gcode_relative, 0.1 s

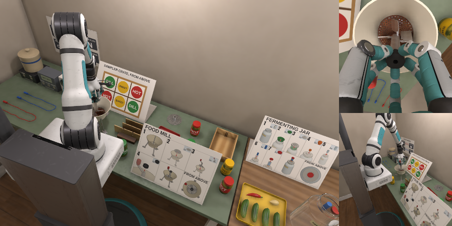R 485 252 995, 0 0 -100, -79 61 0, 27, tips 0 -21 146, 20 -7 146, 13 17 147, -14 18 146, -20 -7 147. Base. Camera -347 -399 1924, 69 16 -71, 32 -94 10

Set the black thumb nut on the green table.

G91 G1 X0.0 Y0.0 Z0.7 A0.0 B0.0 C10.6 S12.4
